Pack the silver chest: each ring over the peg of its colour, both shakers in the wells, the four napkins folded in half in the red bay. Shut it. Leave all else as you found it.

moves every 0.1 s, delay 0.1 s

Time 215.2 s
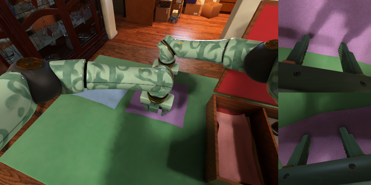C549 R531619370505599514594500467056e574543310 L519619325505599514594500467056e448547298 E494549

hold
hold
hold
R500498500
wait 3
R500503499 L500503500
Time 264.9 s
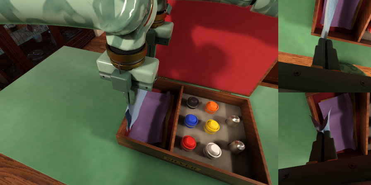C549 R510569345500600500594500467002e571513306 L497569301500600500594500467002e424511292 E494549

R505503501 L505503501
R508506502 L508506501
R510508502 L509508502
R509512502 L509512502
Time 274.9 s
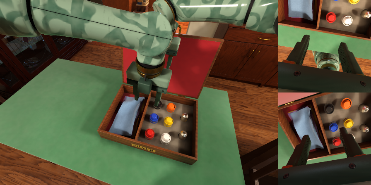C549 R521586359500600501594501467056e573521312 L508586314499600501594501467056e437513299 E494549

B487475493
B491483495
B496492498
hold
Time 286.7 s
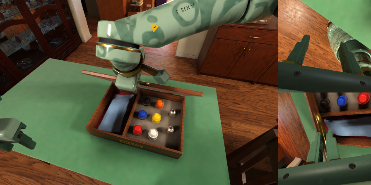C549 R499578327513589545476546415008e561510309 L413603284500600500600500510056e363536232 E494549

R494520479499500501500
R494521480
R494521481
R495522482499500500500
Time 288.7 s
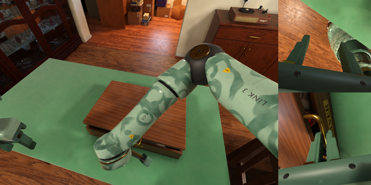C549 R491633298511591540476542412008e538546310 L413603284500600500600500510056e363536232 E494549

R500509497
R501504498
R501501498
hold
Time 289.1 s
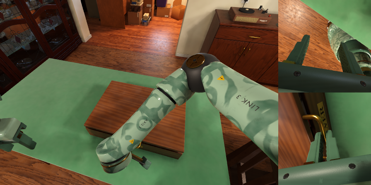C549 R491638298511591540476542412008e538551309 L413603284500600500600500510056e363536232 E494549

hold
R501500498
R501502498499501500500
R501504498
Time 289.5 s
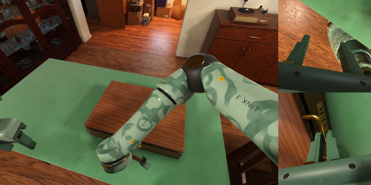C549 R491638298511591540476542412008e538551309 L413603284500600500600500510056e363536232 E494549

R501505498
R501505498
R501505498
R501504498
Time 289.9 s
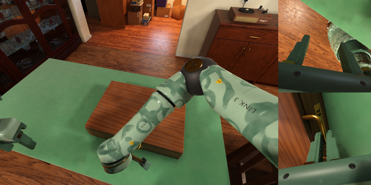C549 R491641297511591539476541412008e537553309 L413603284500600500600500510056e363536232 E494549

R501505498
hold
hold
R501505497
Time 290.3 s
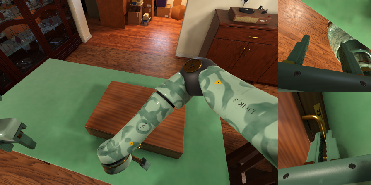C549 R491641298511591540476542412008e537553309 L413603284500600500600500510056e363536232 E494549

hold
R501505497499500501516
R501503497
R501498499499501500500
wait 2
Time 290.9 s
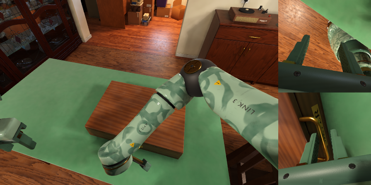C549 R491642297511591540476541412024e537554309 L413603284500600500600500510056e363536232 E494549

hold
R500498499497500501500
R499496498493500503500
R499493498490500504500
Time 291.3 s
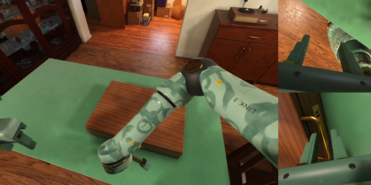C549 R491641297511592538475539411024e538554309 L413603284500600500600500510056e363536232 E494549

R500491497489500504500
R499487496488500503500
R499484496487500503500
R500480497489500503500
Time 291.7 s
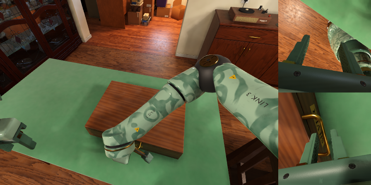C549 R491637296506597522474523406024e547553312 L413603284500600500600500510056e363536232 E494549

R502476499492500503500
R510470505495500501500
R520467511497500500540
R529470514499500500540
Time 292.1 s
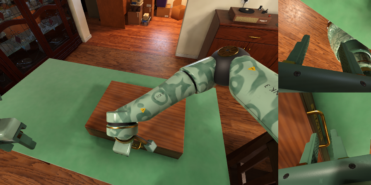C549 R492627296502599510473510404024e556548314 L413603284500600500600500510056e363536232 E494549

R536476515499501500540
R539481514499501500540
R541484513499500500540
R543487513498500500511
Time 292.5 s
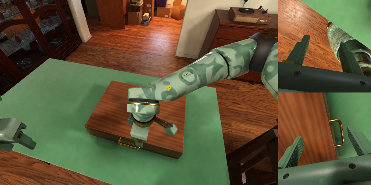C549 R506616302501600508473508404099e573539313 L413603284500600500600500510056e363536232 E494549

R543489512
R544491510499500500500
R544492509498500500500
R544493507
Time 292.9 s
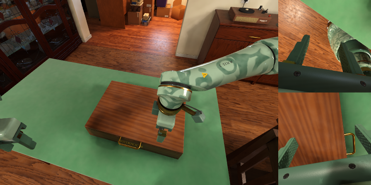C549 R525611307500600506473506404110e594534307 L413603284500600500600500510056e363536232 E494549

R545493505499500499500
R545494503498500499500
R546495501498500500500
R546496499
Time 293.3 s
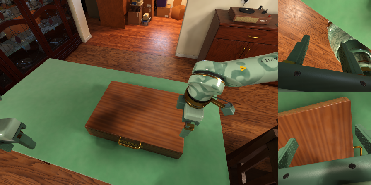C549 R544608310500600503473503404110e612531295 L413603284500600500600500510056e363536232 E494549

R546497497499500500500
R546497497498500499500
R545497497
R539498497
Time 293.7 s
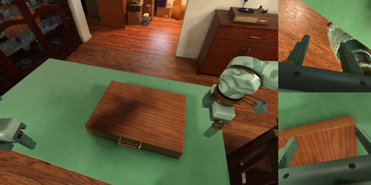C549 R564606309499600501473501404110e627532278 L413603284500600500600500510056e363536232 E494549

R533498497
R525498498499501499500
R517499499
R509500500
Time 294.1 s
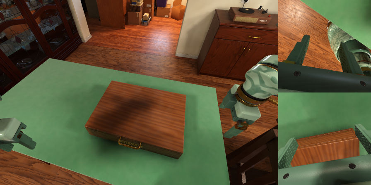C549 R578606308499600500473500404110e634535264 L413603284500600500600500510056e363536232 E494549

R503500500500500500500
hold
hold
hold
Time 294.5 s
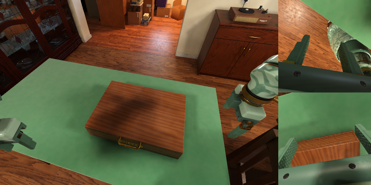C549 R581606308499600500473500404110e635536262 L413603284500600500600500510056e363536232 E494549

hold
hold
hold
hold
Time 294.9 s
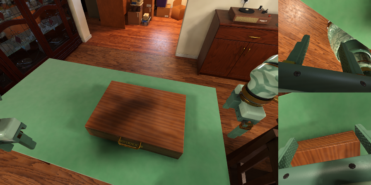C549 R581606308499600500473500404110e635536262 L413603284500600500600500510056e363536232 E494549

hold
hold
hold
hold
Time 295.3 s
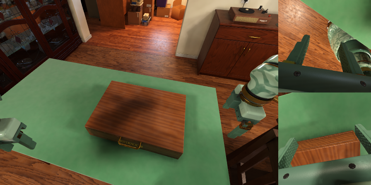C549 R581606308499600500473500404110e635536262 L413603284500600500600500510056e363536232 E494549

done
